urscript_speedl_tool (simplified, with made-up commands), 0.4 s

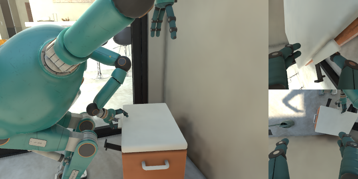R 105 31 650, 0 100 0, -29 0 96, 126, tips 0 -75 146, 12 74 147, -12 74 147. L -92 564 944, 61 62 49, -49 79 -38, 68, tips 0 45 145, 12 -40 147, -12 -40 147. Camera 940, -1 35 94, 100 3 0

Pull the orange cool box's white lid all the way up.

right: speedl(in_tool([0.000, 0.000, 0.000, 0.00, 0.00, 0.00]), a=5)
right: rq_move(0)
right: set_thumb([0.000, 0.000, 0.000])
right: set_index([0.000, 0.000, 0.000])
right: set_middle([0.000, 0.000, 0.000])
left: speedl(in_tool([0.009, -0.121, -0.078, 0.00, 0.00, 0.00]), a=5)
left: rq_move(124)
left: set_thumb([0.000, -0.005, 0.001])
left: set_index([0.000, 0.000, 0.000])
left: set_middle([0.000, 0.000, 0.000])
